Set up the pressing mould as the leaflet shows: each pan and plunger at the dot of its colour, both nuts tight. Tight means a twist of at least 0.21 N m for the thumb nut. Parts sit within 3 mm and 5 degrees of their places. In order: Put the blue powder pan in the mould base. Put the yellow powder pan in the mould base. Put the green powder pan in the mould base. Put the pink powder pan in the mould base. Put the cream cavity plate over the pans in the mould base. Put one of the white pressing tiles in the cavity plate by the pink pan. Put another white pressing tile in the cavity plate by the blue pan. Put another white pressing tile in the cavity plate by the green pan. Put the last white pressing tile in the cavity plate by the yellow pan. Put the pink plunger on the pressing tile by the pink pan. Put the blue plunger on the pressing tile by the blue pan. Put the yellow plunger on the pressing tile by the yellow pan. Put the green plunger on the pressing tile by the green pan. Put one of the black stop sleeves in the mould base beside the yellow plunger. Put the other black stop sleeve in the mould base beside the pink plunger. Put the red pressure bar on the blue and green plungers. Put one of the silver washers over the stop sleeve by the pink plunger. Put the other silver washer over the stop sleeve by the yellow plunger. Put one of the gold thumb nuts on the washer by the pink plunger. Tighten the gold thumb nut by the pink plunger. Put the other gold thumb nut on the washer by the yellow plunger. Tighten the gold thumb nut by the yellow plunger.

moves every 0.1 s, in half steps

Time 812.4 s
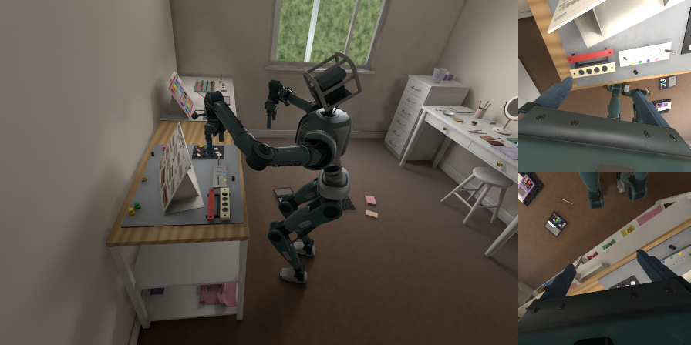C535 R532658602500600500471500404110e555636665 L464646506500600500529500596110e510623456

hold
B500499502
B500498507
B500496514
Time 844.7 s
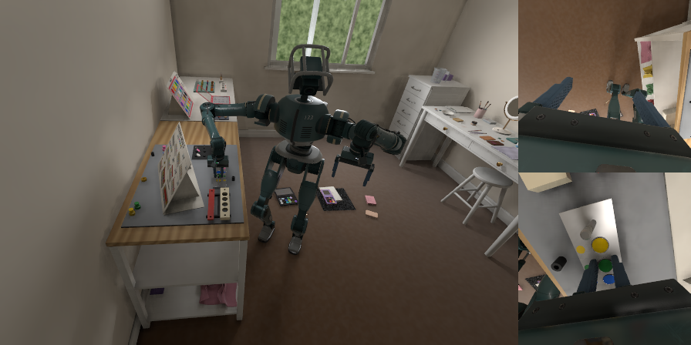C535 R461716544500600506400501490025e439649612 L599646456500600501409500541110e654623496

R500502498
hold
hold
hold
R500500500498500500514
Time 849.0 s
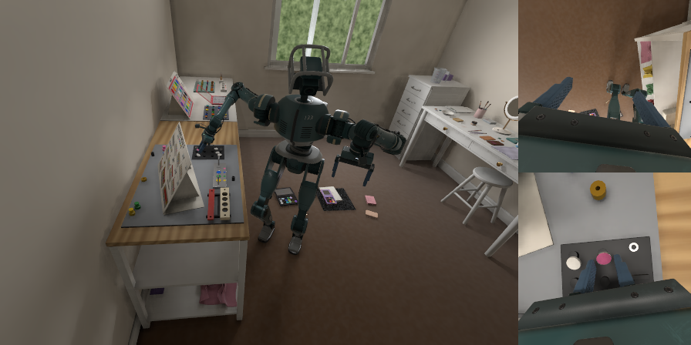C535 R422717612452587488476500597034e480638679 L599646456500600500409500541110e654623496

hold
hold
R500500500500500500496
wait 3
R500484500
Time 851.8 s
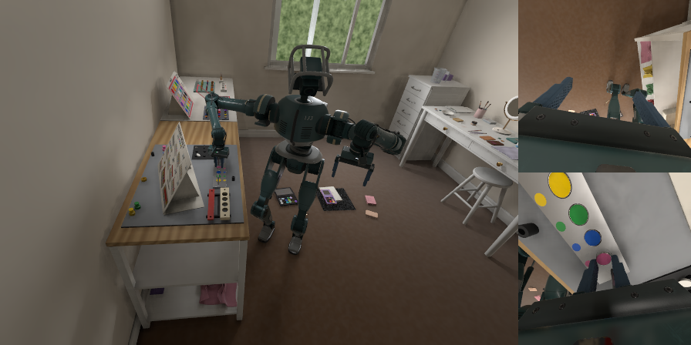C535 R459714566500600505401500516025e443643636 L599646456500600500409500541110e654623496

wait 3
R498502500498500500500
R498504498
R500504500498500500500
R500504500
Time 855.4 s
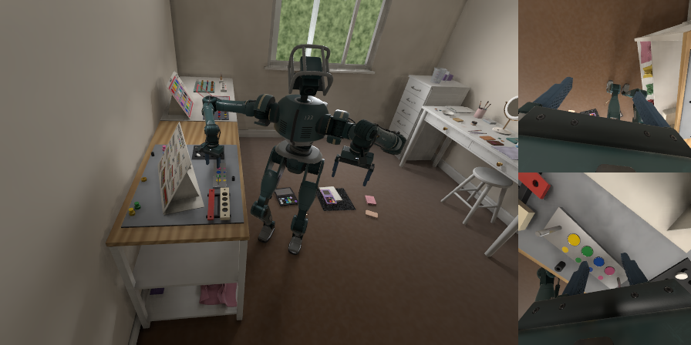C535 R453703550501600500409501541058e440644624 L599646456500600500409500541110e654623496

R532498413500478500500
R534498410500478500500
R533498408498476500500
R534500410498476500500
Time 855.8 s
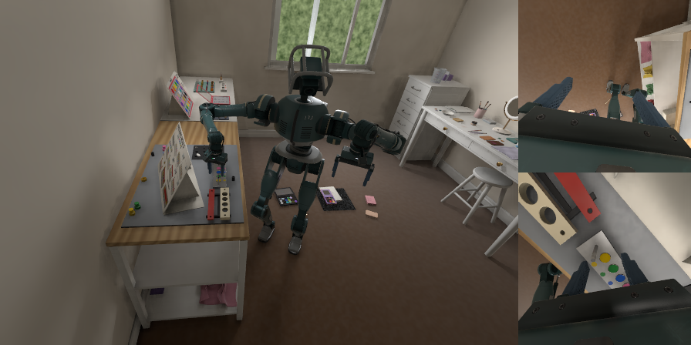C535 R461703530501600500403501524058e439647602 L599646456500600500409500541110e654623496

R534500410500478500500
R534498410500478500500
R534498410498478500500
R534500410498478500500
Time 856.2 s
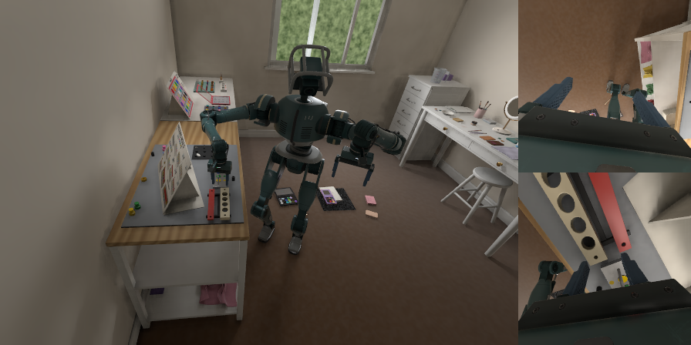C535 R467703512501600501400501509058e445648581 L599646456500600500409500541110e654623496

R532500413498478500500
R529498421498480500500
R520498440498484500500
R514500462498490500500
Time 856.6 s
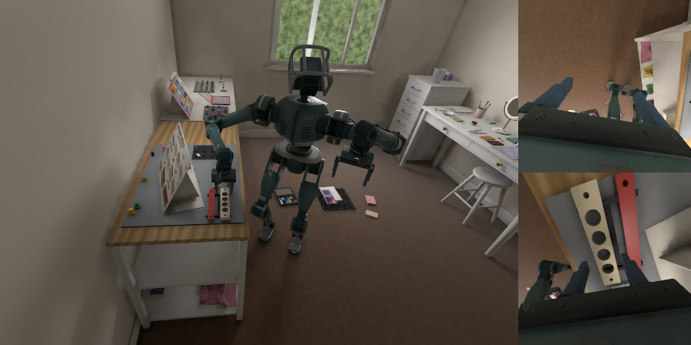C535 R475702493501600500400501492058e454648565 L599646456500600500409500541110e654623496

R506500481
hold
hold
hold
hold
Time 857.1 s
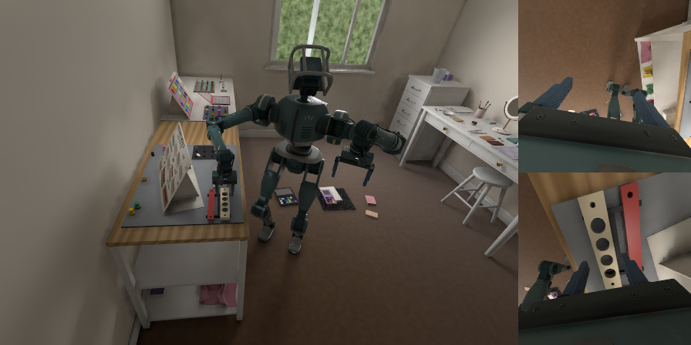C535 R475702490501600500401501490058e455648563 L599646456500600500409500541110e654623496

hold
hold
R500516500
R500532500500498502500
R500538500
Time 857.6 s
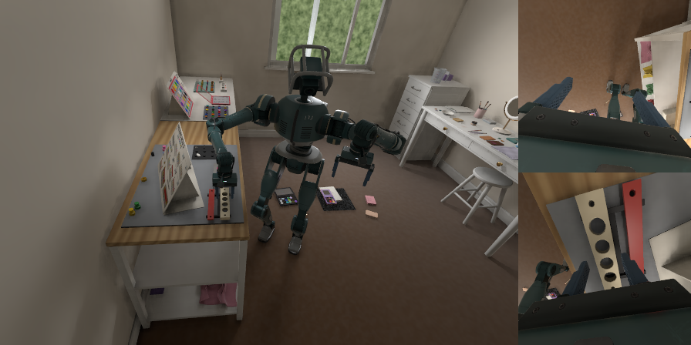C535 R475707490500600500401500489058e455650563 L599646456500600501409500541110e654623496

R500536500
R500532500
R500528500
R500522500
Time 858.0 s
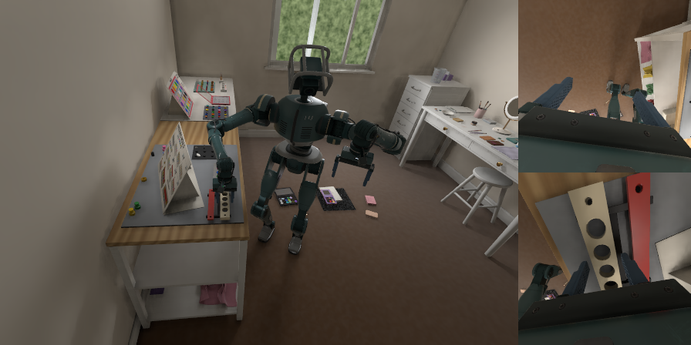C535 R475714490500600500401500489058e456653563 L599646456500600500409500541110e654623496

R500520500
R500512500
hold
hold
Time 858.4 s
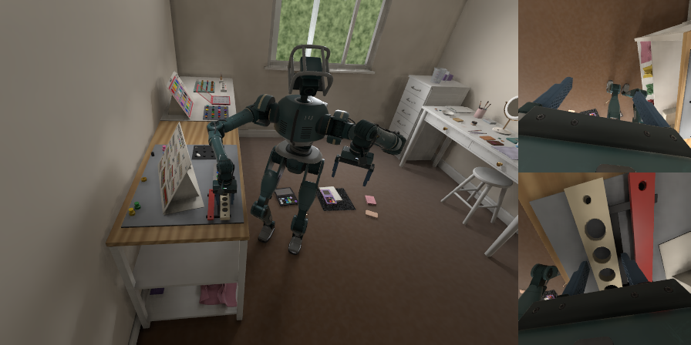C535 R475716490500600500401500489058e456654563 L599646456500600500409500541110e654623496

R500498500502500500477
hold
hold
hold
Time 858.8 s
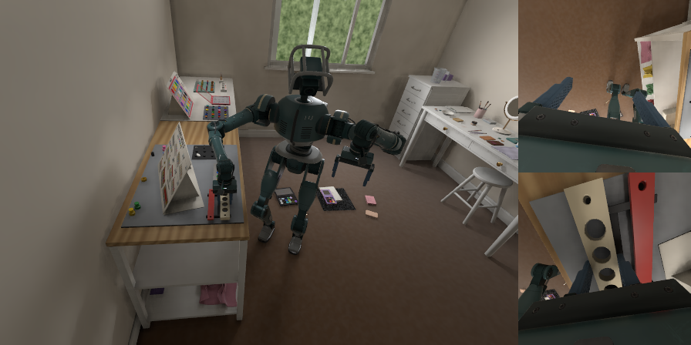C535 R475716490500600501401500489043e456654563 L599646456500600500409500541110e654623496

hold
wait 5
R500482500
R500462502
R497436512
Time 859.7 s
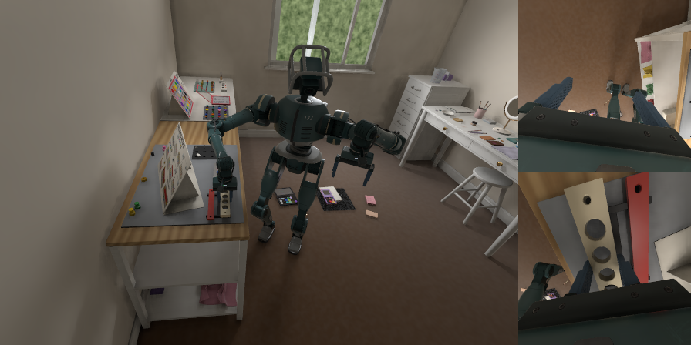C535 R475710491500600501401500489043e456652563 L599646456500600501409500541110e654623496

R491420529
R485424554
R481440576
R477464593
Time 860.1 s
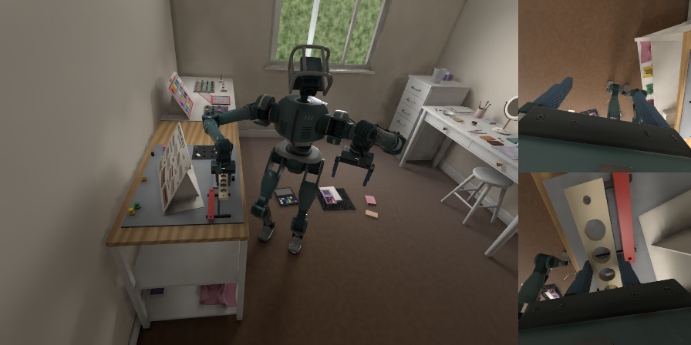C535 R472696502500600500401500489043e448646573 L599646456500600501409499541110e654623496

R475484599
R476494603e463494598
R476500605e470492603
R474502605e478494605
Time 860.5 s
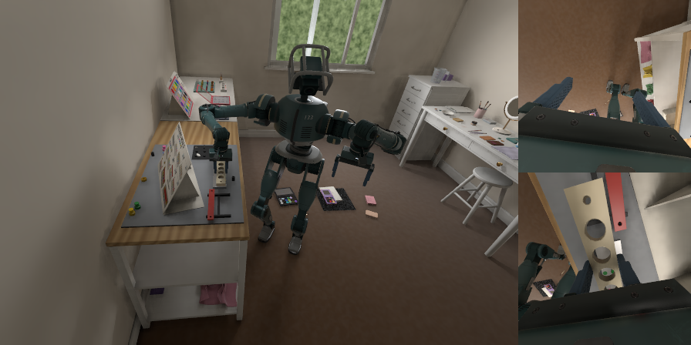C535 R466694527500600500401500489043e440644595 L599646456500600501409499541110e654623496

R474504603e486496606
R475506599e494496605
R479510592e501492598
R484516566
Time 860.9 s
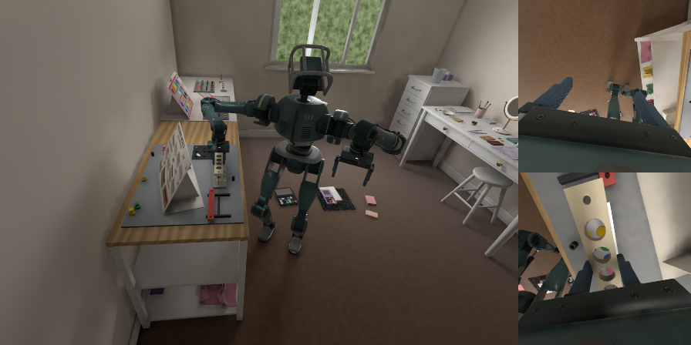C535 R461696548500600500401500489043e439643618 L599646456500600501409500541110e654623496

R491520537
R495514515
R498504504
hold
hold
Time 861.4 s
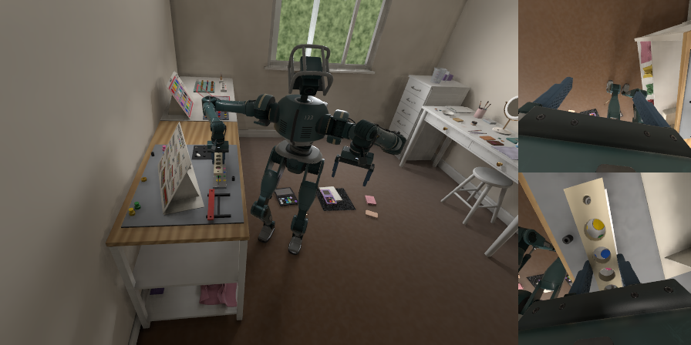C535 R460698551500600501401500489043e440643623 L599646456500600501409500541110e654623496

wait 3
R500502500
R500506498
R500510498
R500510500
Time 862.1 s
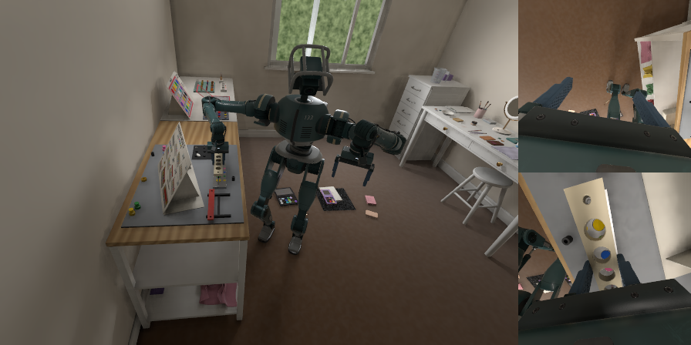C535 R460699550500600501401500489043e440643623 L599646456500600500409500541110e654623496

R500510502
R500498500
hold
hold
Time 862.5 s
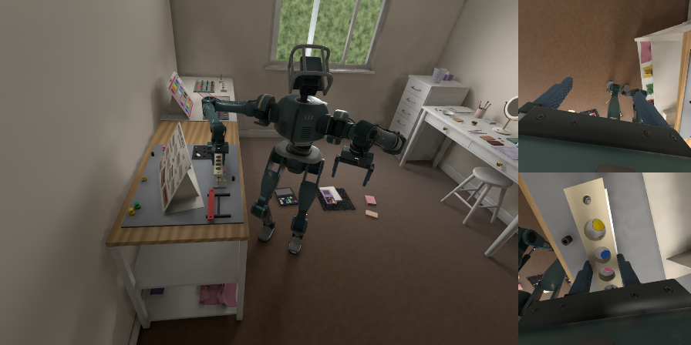C535 R460700551500600501401500489043e440643623 L599646456500600501409500541110e654623496

hold
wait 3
R498494500
R498494500498502502500
R500500500
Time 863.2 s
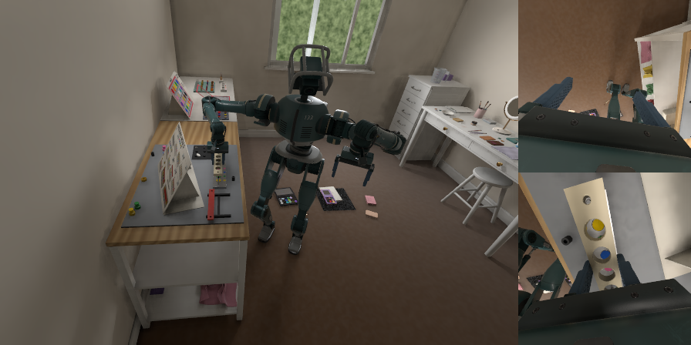C535 R460699550499600500401499490043e440643623 L599646456500600501409500541110e654623496

R500506502500500500500
R500508500
R500508500
R500510500
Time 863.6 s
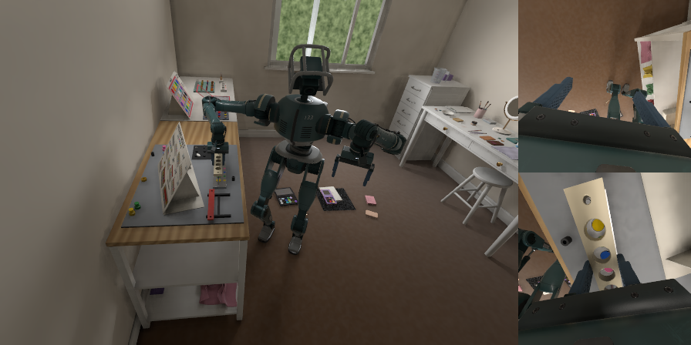C535 R460700551499600499401499490044e440643624 L599646456500600500409500541110e654623496

R500512500
hold
R500500500500500500500
R500498500502500500500
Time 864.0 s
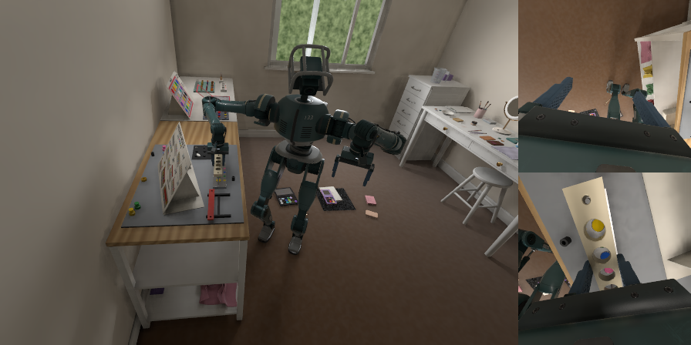C535 R460701551500600499401499490044e440644624 L599646456500600501409500541110e654623496

hold
hold
hold
hold
R500514500
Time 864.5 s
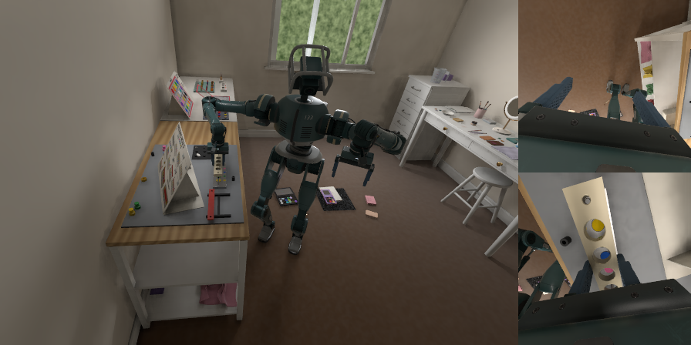C535 R460701551500600500401500490043e440644623 L599646456500600501409500541110e654623496

R500530500
R498542500
R500544500
R498542500500500502500
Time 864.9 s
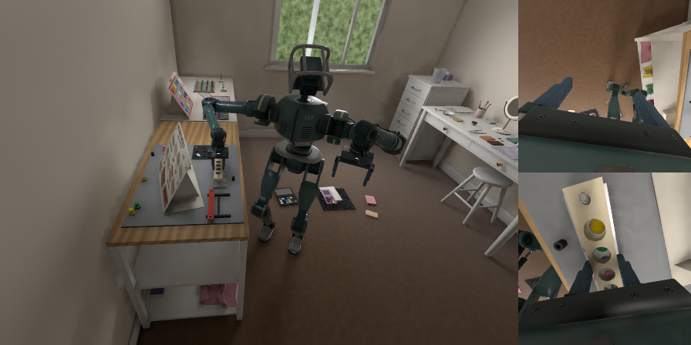C535 R460709551500600500401500490044e440645623 L599646456500600500409500541110e654623496

R498538500
R498526500
R498516500
hold
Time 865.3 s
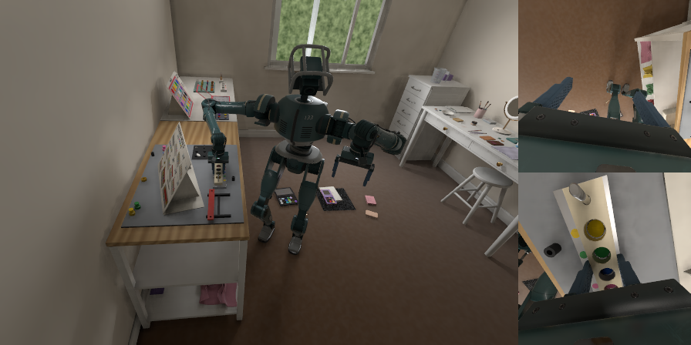C535 R460715551499600500401499490044e440647622 L599646456500600500409500541110e654623496

hold
hold
R500500500500500500500
hold
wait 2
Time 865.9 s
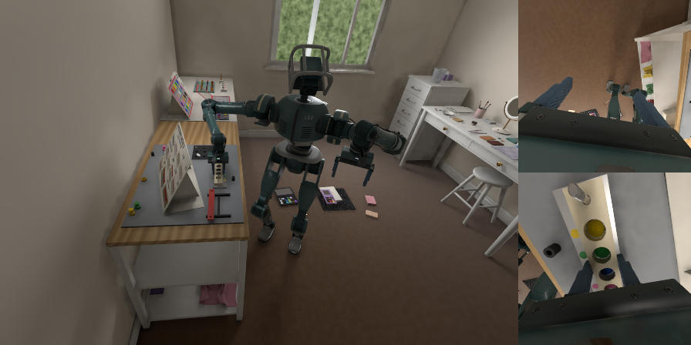C535 R460715551500600501401500490043e440647621 L599646456500600501409500541110e654623496

R500500500498500500514
R500500500500500500511
R500500500500500500500
hold
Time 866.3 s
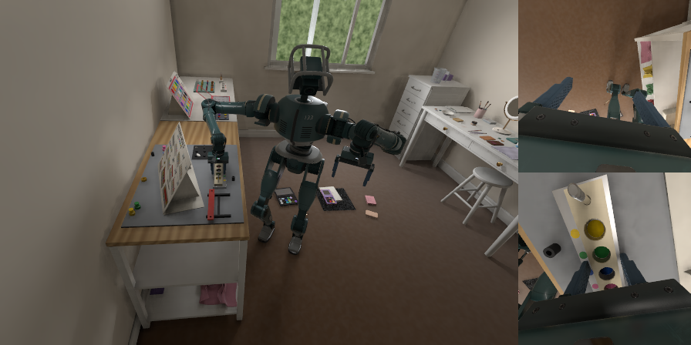C535 R460715551499600501401500490054e440647621 L599646456500600501409500541110e654623496

R500494500
R500478502498500500500
R498468516
R495474553
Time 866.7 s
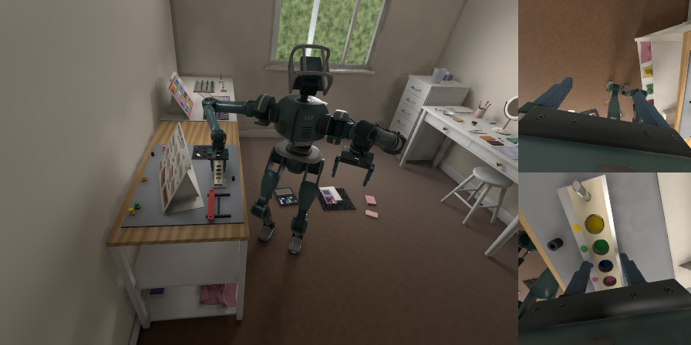C535 R460710553499600499401499490054e440646624 L599646456500600501409500541110e654623496

R492484587502500500479
R492492603
R492498605
R492502605500500498500
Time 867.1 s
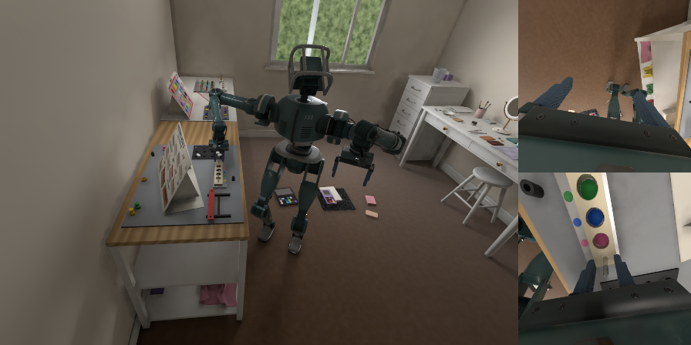C535 R458709576499600500401499490033e447639646 L599646456500600501409499541110e654623496

R490502605e568462600
R490500603e577466595
R493500591
R496500567
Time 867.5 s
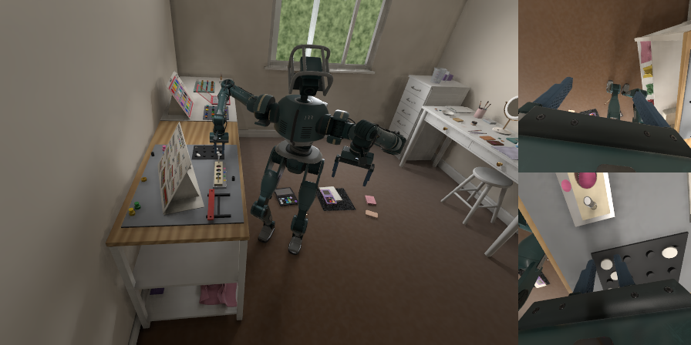C535 R456709597500600499401500490033e464631667 L599646456500600501409500541110e654623496

R496500541
R498502516
hold
R500500500
hold
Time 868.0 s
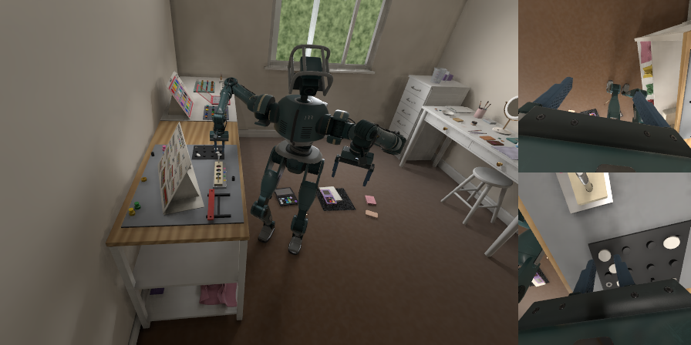C535 R456709601500600500401500490033e469628670 L599646456500600500409500541110e654623496

hold
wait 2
R500514498
R500528498500500498500
R500532500
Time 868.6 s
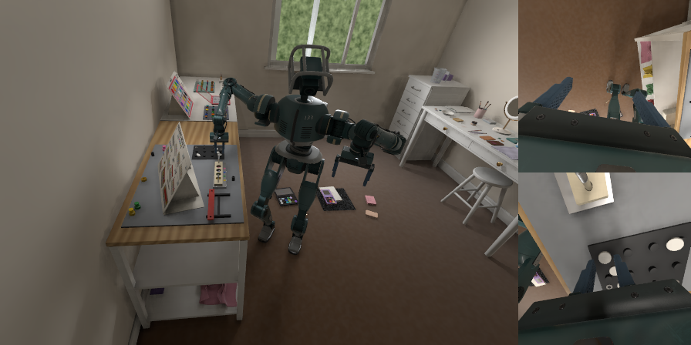C535 R456712600501600500401501490033e467629669 L599646456500600500409500541110e654623496

R500526500
R500516500
hold
hold
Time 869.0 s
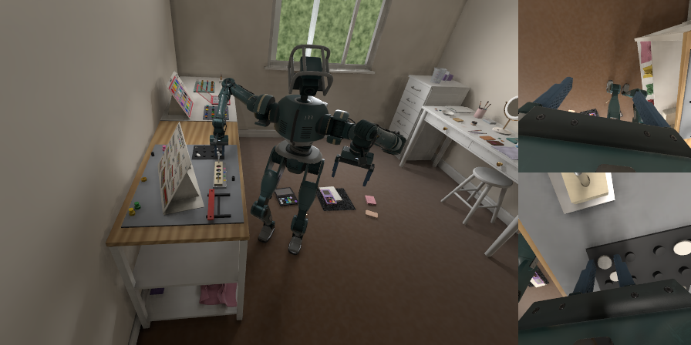C535 R456716600501600500401501490033e465629668 L599646456500600501409500541110e654623496

R500498500500500500488
hold
hold
hold
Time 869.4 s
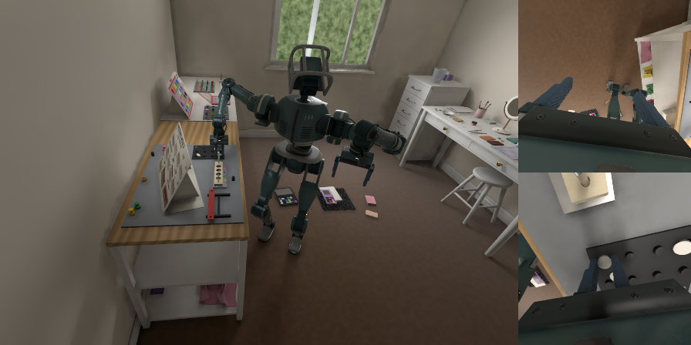C535 R456716600501600500401501490024e466629668 L599646456500600500409500541110e654623496

R500500500500500500496
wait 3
R500484500
R500464498e513502513
R501440490500502500500e513506513
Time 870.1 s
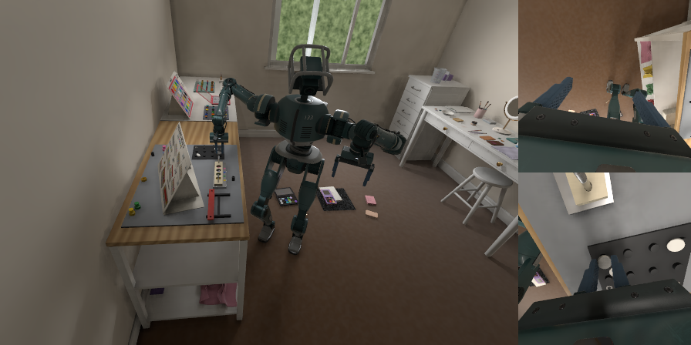C535 R456710600501600500400501490024e467629669 L599646456500600500409500541110e654623496

R502424476500506500500e502506504
R503426451502510500500e470514477
R507440429502514500500e441524449
R508466411500518500500
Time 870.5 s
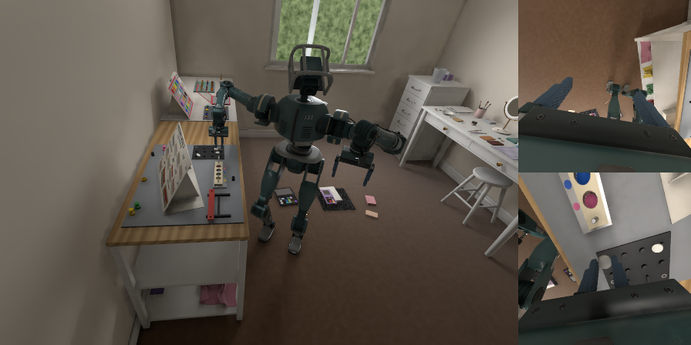C535 R457696588500600500400500499024e462632665 L599646456500600500409500541110e654623496

R509488401500520500500
R508504399500522500500
R507520407500520500500
R504548437500514502500
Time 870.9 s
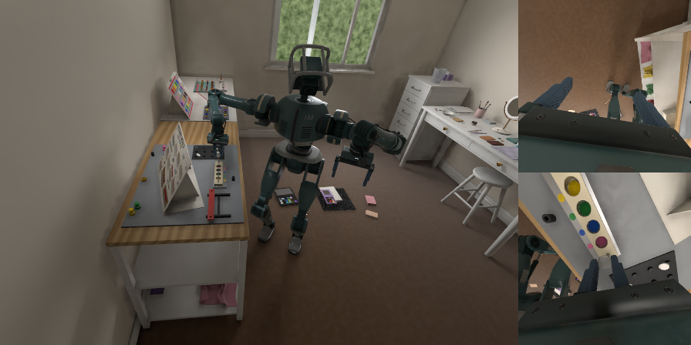C535 R459698567501600501401501514024e446639643 L599646456500600500409500541110e654623496

R503572466500508502500
R501564488
R500544498
R500520500
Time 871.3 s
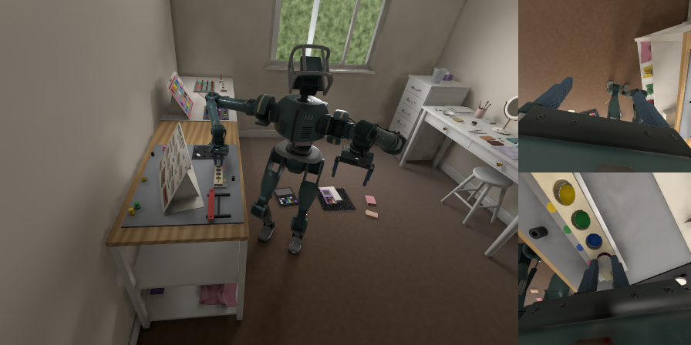C535 R459710565500600501401500516024e443642637 L599646456500600500409500541110e654623496

R500506500
hold
R500500502
hold
hold
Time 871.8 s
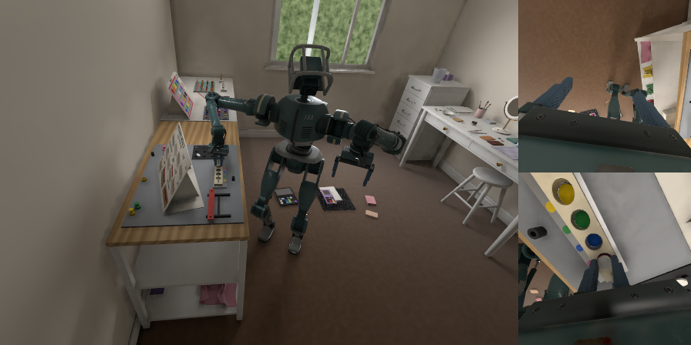C535 R459711565500600501401500516024e443642637 L599646456500600501409500541110e654623496

hold
R500502500
R500506500498500498500
R500508500
R500506500
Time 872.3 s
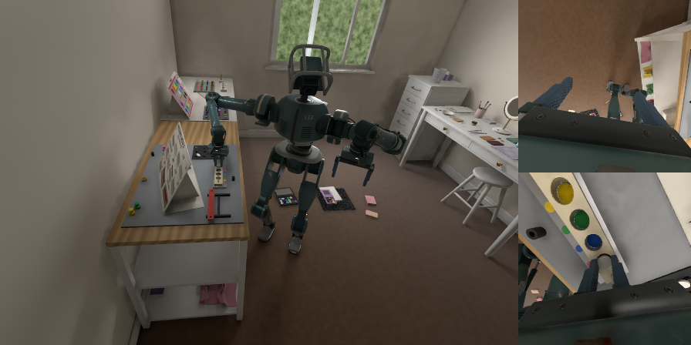C535 R459712565501600500401501516024e444642637 L599646456500600500409500541110e654623496

R500504500
hold
hold
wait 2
R500500500500500500515
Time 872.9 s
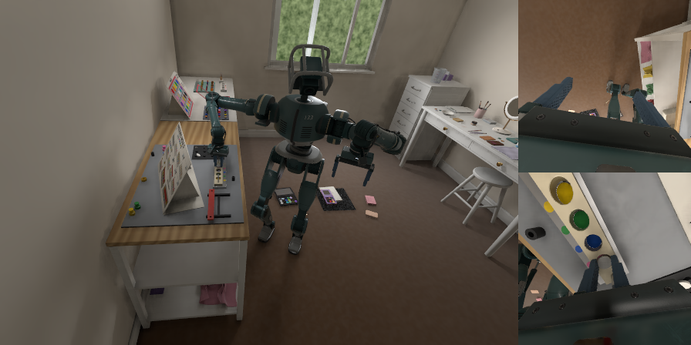C535 R459712565501600500401501516024e444642637 L599646456500600500409500541110e654623496

R500500500500500500507
hold
hold
hold
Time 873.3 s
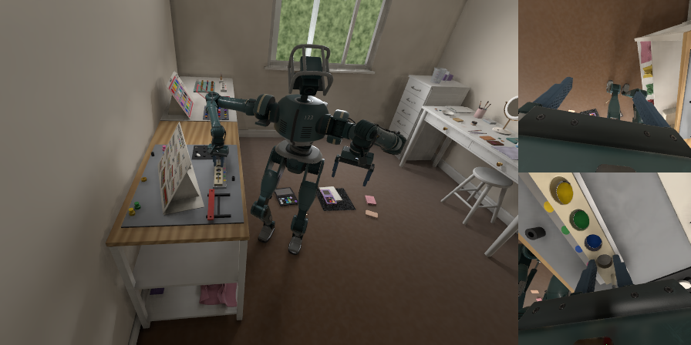C535 R459712565501600500401501516031e444642637 L599646456500600500409500541110e654623496

hold
R500494504
R499484510500502500500
R495482531500504500500
R490488559500508500500
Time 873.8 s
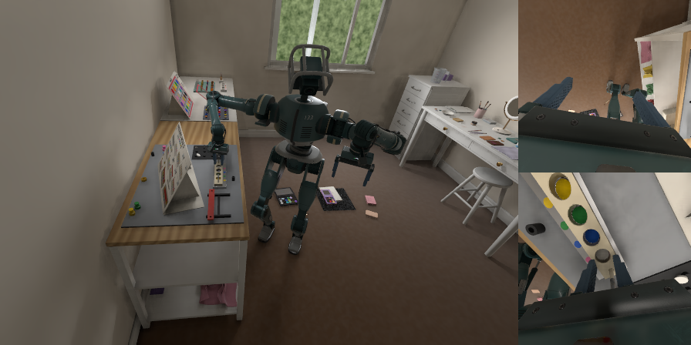C535 R458710568501600500402501518031e445640641 L599646456500600501409500541110e654623496

R486494582500510500506
R485498592500512500500e554458585
R485500596500514500500e567462588
R485500596500512500497
